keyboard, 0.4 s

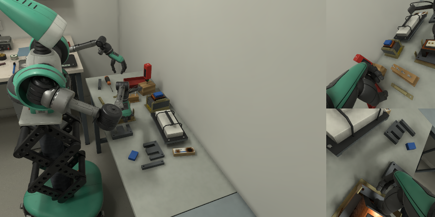R -153 958 1192, -20 88 43, 36 48 -80, 20, tips 14 26 124, 22 61 125, 4 61 125, -11 43 56, -22 42 51. L -233 811 1483, 1 100 0, -100 1 3, 29, tips 15 -25 124, 21 -69 126, 4 -69 125, -12 -70 122, -28 -72 109. Base. Camera 1005, 5 59 80, 100 -8 0

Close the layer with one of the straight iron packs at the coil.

R> r2 s1 i3 j1 x8 thumb 1 8 0 index 1 -6 0 middle 2 -4 0 ring 1 -2 10 little 0 -2 7
